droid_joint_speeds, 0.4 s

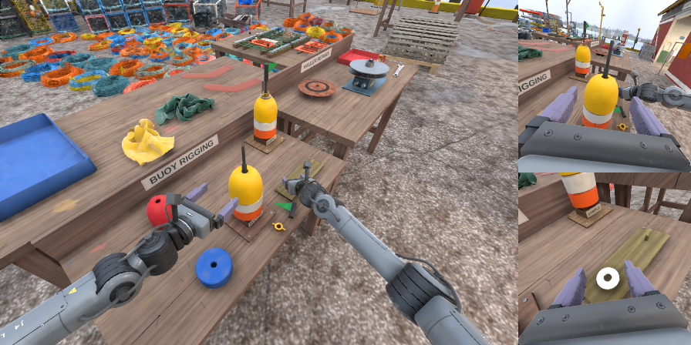R joints 46 25 -44 50 -6 -28 -126, 805 -333 755, 84 -9 -53, -11 -99 0, 69. L joints 69 38 -89 100 4 -17 -106, 638 -22 957, 69 -71 -17, -72 -70 0, 94. Torso joints 312. Base. Head -16 46. Camera 237 -22 1447, 67 -19 -72, -28 -96 0

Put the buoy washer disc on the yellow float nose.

[0.13, -0.21, -0.08, -0.55, 0.09, 0.31, -0.05, 0.27, 0.00, 0.00, 0.00, 0.00, 0.00, 0.00, 0.00, 0.00, 0.000, 0.000, 0.000, 0.000, 0.00, 0.00]
